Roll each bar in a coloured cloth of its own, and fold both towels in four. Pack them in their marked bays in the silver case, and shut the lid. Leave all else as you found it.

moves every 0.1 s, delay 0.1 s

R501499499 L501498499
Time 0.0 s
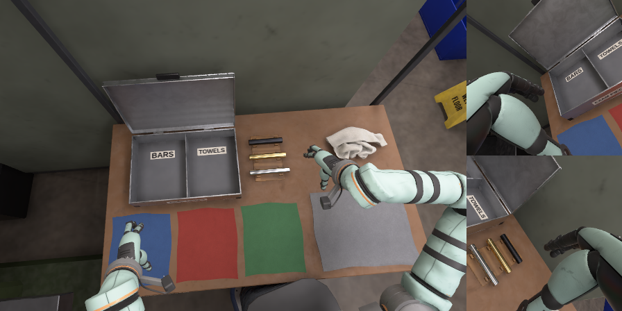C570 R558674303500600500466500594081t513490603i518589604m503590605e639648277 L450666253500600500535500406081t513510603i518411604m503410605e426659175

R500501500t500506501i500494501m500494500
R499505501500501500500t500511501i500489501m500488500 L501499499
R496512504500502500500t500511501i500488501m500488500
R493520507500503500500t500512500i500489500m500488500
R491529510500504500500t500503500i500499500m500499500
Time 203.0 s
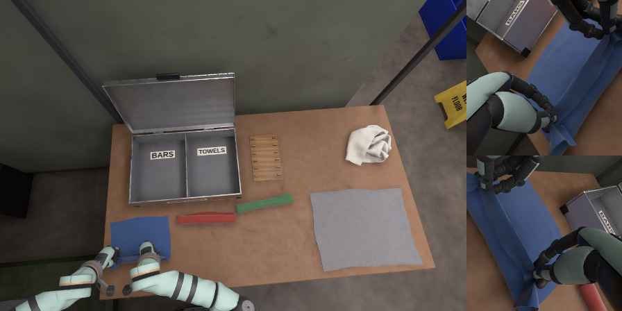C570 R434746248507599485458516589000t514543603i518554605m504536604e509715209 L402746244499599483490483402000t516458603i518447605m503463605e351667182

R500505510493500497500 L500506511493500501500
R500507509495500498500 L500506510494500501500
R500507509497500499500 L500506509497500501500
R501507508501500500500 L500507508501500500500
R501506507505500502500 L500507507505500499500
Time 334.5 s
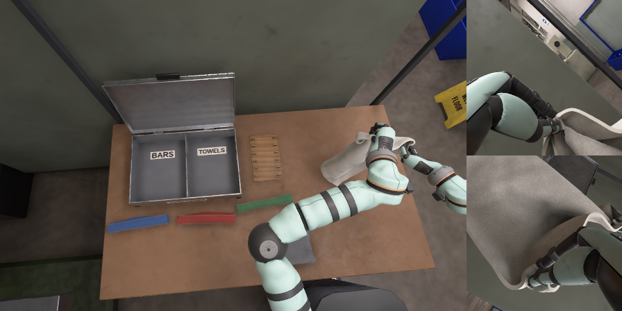C570 R639690329519540590403496523000t513533606i518543606m504544607e718664252 L599668326513585552477553419000t512469605i518456606m503458606e521660253

R504468500487506505500 L482517494497504501500
R504470500488505504500 L484515495497503500500
R503475499490504503500 L486513496497503500500
R502482499493503503500 L490509497
R502489499496502502500 L494504498499501501500
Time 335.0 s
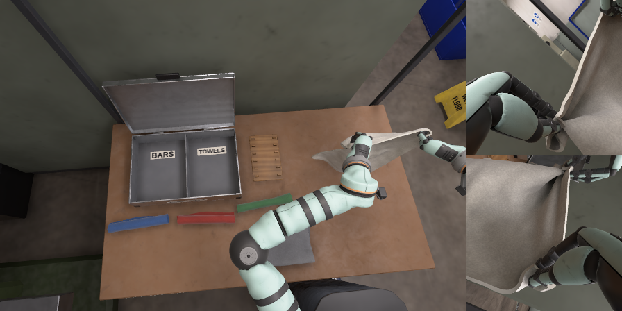C570 R641675329523561576406495533000t513533606i518543606m504544607e714652250 L590678324516587546471549418000t513469605i518456606m503458606e511665250

R502494499 L497501498
hold
R502499500500501500500
R501499500
Rm500484491 L498499499
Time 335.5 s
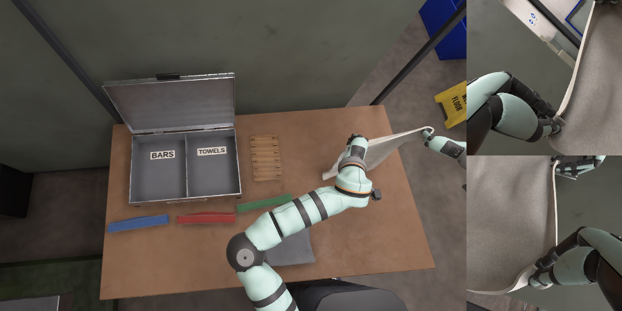C570 R641672329523564573406494535000t513533606i518543606m504544607e714651250 L589679323516588545470548418000t513469605i518456606m503458606e510666249

R501499499
hold
hold
hold
hold
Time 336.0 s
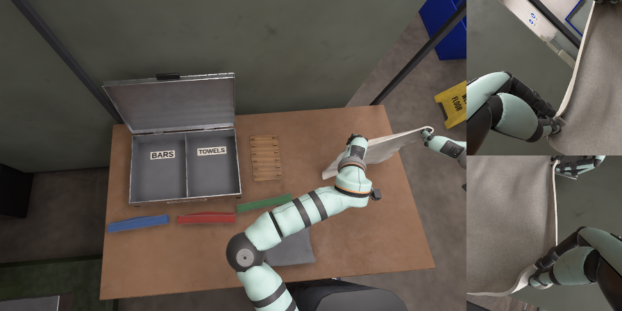C570 R641672329523564573406494535000t513533606i518543606m504544607e714651250 L589679323516588545470548418000t513469605i518456606m503458606e510666249

hold
hold
hold
hold
hold
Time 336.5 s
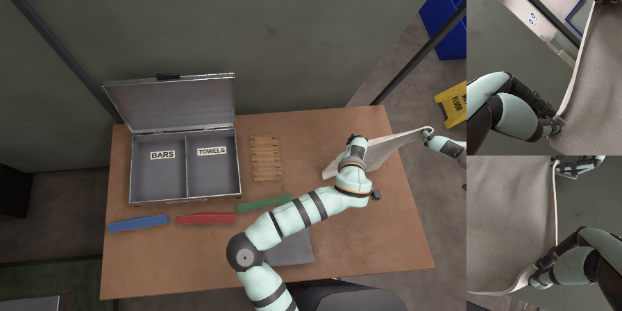C570 R641672329523564573406494535000t513533606i518543606m504544607e714651250 L589679323516588545470548418000t513469605i518456606m503458606e510666249

hold
hold
hold
hold
hold
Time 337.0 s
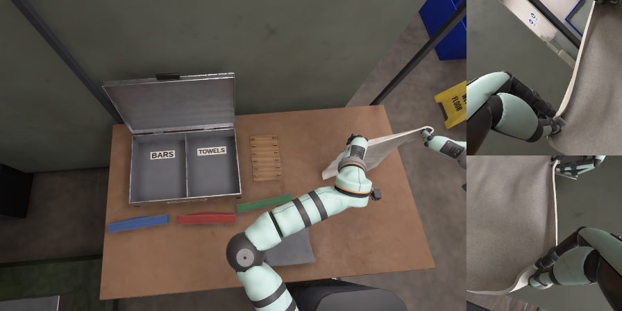C570 R641672329523564573406494535000t513533606i518543606m504544607e714651250 L589679323516588545470548418000t513469605i518456606m503458606e510666249

hold
hold
hold
hold
hold
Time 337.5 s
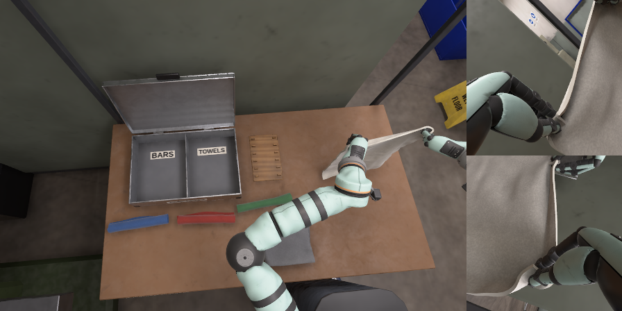C570 R641672329523564573406494535000t513533606i518543606m504544607e714651250 L589679323516588545470548418000t513469605i518456606m503458606e510666249

hold
hold
hold
hold
hold
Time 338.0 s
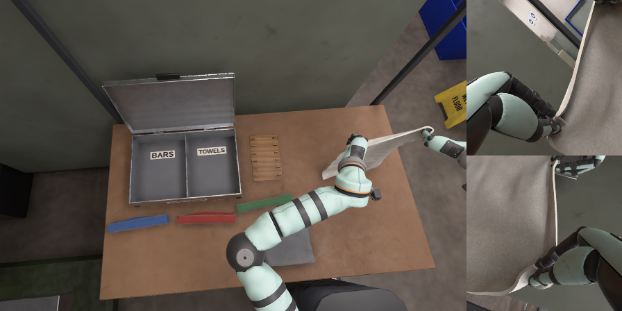C570 R641672329523564573406494535000t513533606i518543606m504544607e714651250 L589679323516588545470548418000t513469605i518456606m503458606e510666249

hold
R504498497500501501500 L501496500501500500500
R507496493499501502500 L504493501502501499500
R511493488497501503500e508496490 L509487503503503499500
R515491483496502504500e512495485 L514482506504504499500
R519489478495502506500 L519479507505505498500
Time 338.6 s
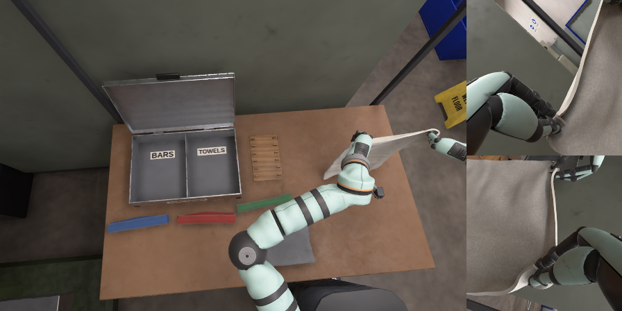C570 R644670325522567571407492536000t513533606i518543606m504544607e716650247 L592676325519586547468551420000t513469605i518456606m503458606e511665250

R521489476494502507500 L522477508506506498500
R520490476494502506500 L525479509506506498500
R519491477494502506500 L527484510506506497500e522498510
R518494478494502506500 L529489509506506497500
R517496478495502506500 L530493509506506497500
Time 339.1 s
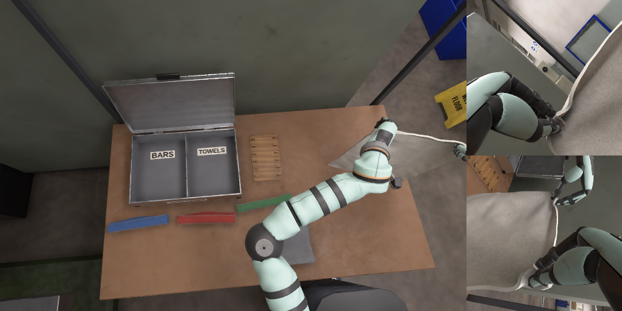C570 R654666314516576563409486540000t513533606i518543606m504544607e725649235 L604667330527581552462559428000t513469605i518456606m503458606e521664254

R516496479496502505500 L532495509506505496500
R515497479496502505500 L533496508506505496500
R515497479495502505500 L532497508506506496500
R515497480495503505500 L532498508506506496500
R514497481496503505500 L532498507506505497500
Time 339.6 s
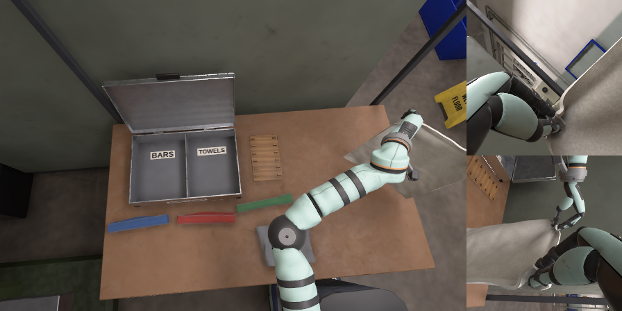C570 R664665302509583555413479545000t512533606i518543606m504544607e732651222 L624665337538573557459569440000t513469605i518456606m503458606e535667260

R512498482496502505500 L532499506505504497500
R511499484496502505500 L533500504504504496500
R509500485497503504500 L534500502504503497500
R508501485498503503500 L534501500504502497500
R508501486497502503500 L533502500504502497500
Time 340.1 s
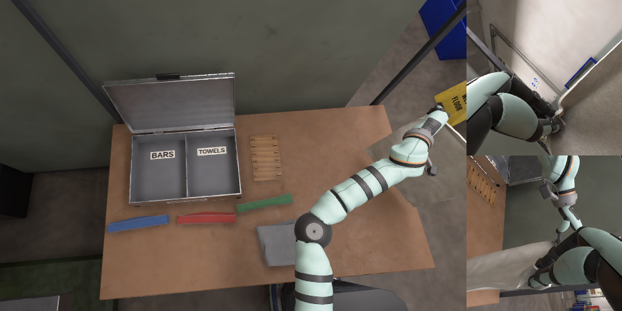C570 R671665293504587550418475551000t512533606i518543606m504544607e736653211 L643665340546566559458575449000t513469605i518455606m503458606e552671262

R507501486497502504500 L533502500504503497500
R506501487498503504500 L532501500504503497500
R506501488498502503500 L529501500504502497500
R505501489498502503500 L524501499503501498500
R503500492 L516500499502501498500
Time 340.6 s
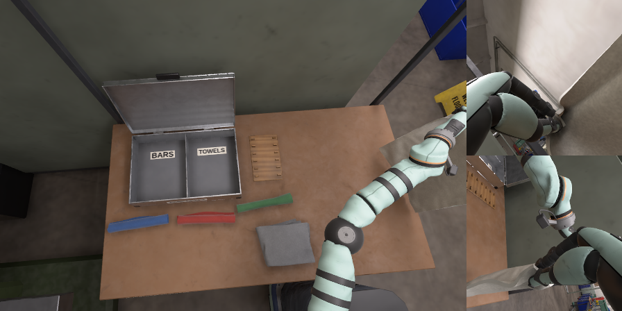C570 R675667286500589546422472556000t512533606i518543606m504544607e738656202 L662667341553560560460580455000t513469605i518455606m503458606e571673259

R501499494499501501500 L508499499502501499500
L502499499
hold
hold
hold
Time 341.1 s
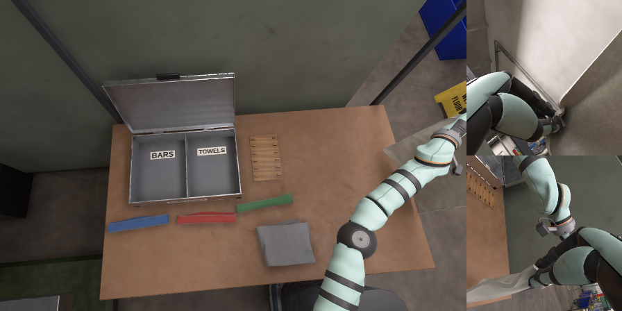C570 R676667285499589545423471557000t512534606i518543606m504545607e739657199 L666667342554558561460581457000t513469605i518455606m503458606e578672257

hold
hold
hold
hold
hold
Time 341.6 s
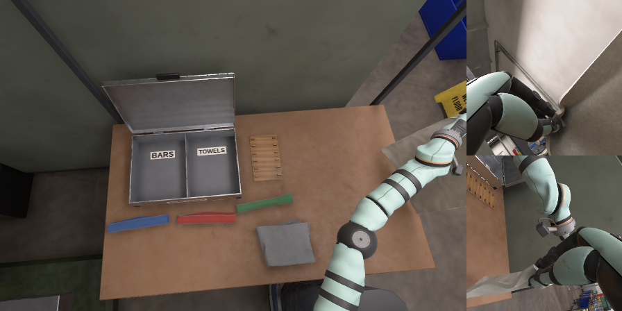C570 R676667285499589545423471557000t512534606i518543606m504545607e739657199 L666667341554558561460581457000t513469605i518455606m503458606e578672257

hold
hold
hold
hold
hold
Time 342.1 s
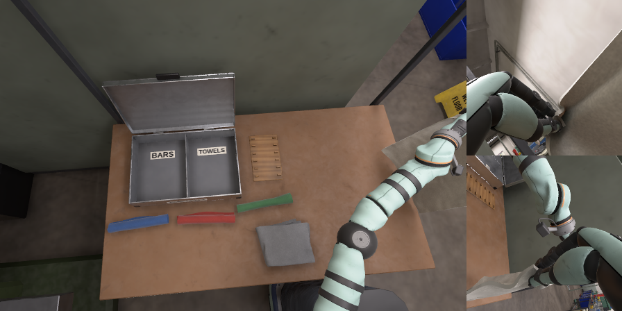C570 R676667285499589545423471557000t512534606i518543606m504545607e739657199 L666667341554558561460581457000t513469605i518455606m503458606e578672257

hold
hold
hold
hold
hold
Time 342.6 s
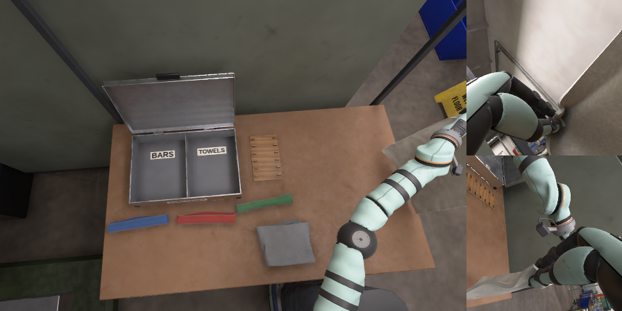C570 R676667285499589545423471557000t512534606i518543606m504545607e739657199 L666667341554558561460581457000t513469605i518455606m503458606e578672257

hold
hold
hold
hold
hold
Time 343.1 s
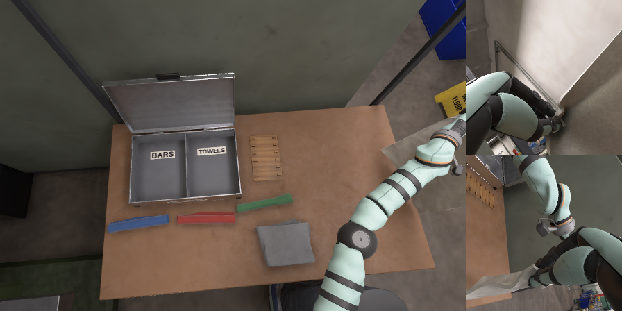C570 R676667285499589545423471557000t512534606i518543606m504545607e739657199 L666667341554558561460581457000t513469605i518455606m503458606e578672257

hold
hold
hold
hold
hold
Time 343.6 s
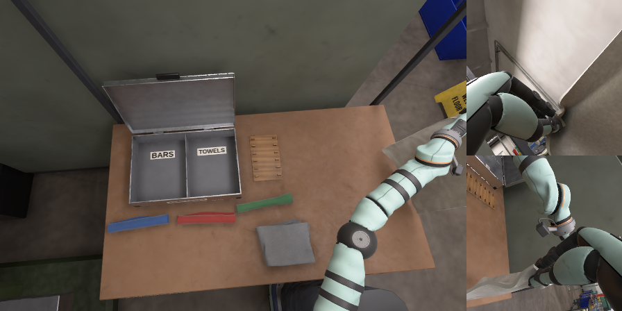C570 R676667285499589545423471557000t512534606i518543606m504545607e739657199 L666667341554558561460581457000t513469605i518455606m503458606e578672257

hold
hold
hold
hold
hold
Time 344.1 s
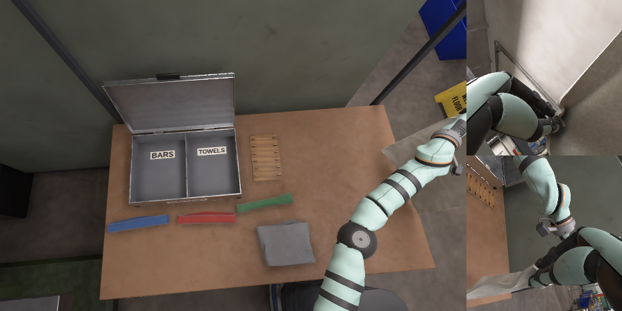C570 R676667285499589545423471557000t512534606i518543606m504545607e739657199 L666667341554558561460581457000t513469605i518455606m503458606e578672257

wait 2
R498500498499500499500 L497500498
R496503498 L495503498499500501500
R492507498498499499500 L493507499498500502500
R489511497497499498500 L491511500497500503500
R487515497496500498500 L489515501496500504500e492494502
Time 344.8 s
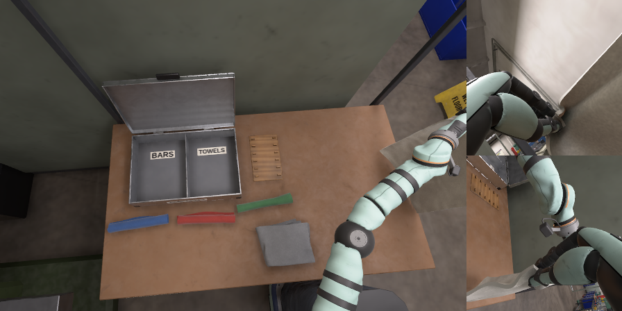C570 R674670285500590543422473557000t512534606i518543606m504545607e739656200 L665670342553561559458579456000t513469605i518455606m503458606e577673257

R485517497495499497500 L487517500495501505500e490492503
R483516497495499497500 L484515500494501505500e488493503
R480513497496499497500 L482513499494500505500e486492503
R478510496496498497500 L480511498495500505500e484491503
R476508495496498498500 L477509497495501505500
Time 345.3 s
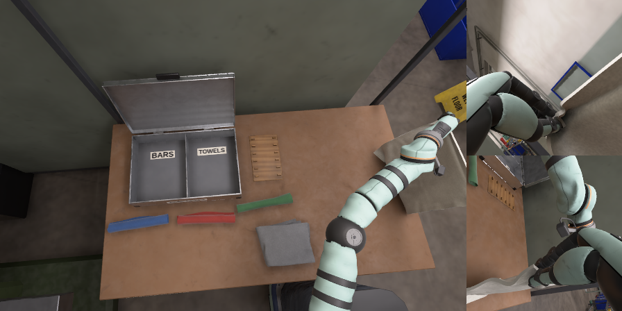C570 R666680284504593535420482557000t512534606i518543606m504545607e737655208 L658679342548570552452571449000t513469605i518455606m503458606e571669259

R475507495497498498500 L476508496495501505500
R475507496497497497500 L476508496495501505500
R475507496496497497500 L476508497494501506500
R475508496496498498500e489494525 L477509497494501506500
R477509496497498498500e488494523 L478510497495501505500
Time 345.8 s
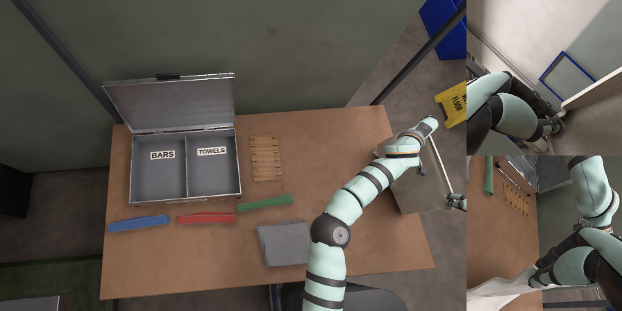C570 R653685282507595529417490554000t512534606i518543606m504545607e733653221 L646684341542579544444561444000t513469605i518456606m503458606e560665260

R478511496497498498500e488495522 L479512497496502505500t504465481
R478513496497498498500 L479514497496502504500
R479514496498498498500 L480515497496502504500
R480516496498498498500 L480515497496502505500
R480516496498497498500 L481515497496502505500
